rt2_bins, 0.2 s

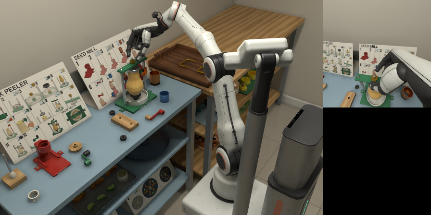R 705 -124 265, 4 58 -81, 100 -8 -1, 24, tips 21 35 177, 22 98 178, 9 61 105, -14 57 94, -30 55 85. Base. Camera -325 853 985, 53 -60 -59, -77 -64 -4

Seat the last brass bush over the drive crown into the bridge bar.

0 128 131 119 128 128 128 219 128 131 128 127 125 128 128 128 128 128 128 128 128 128 128 128 128 128
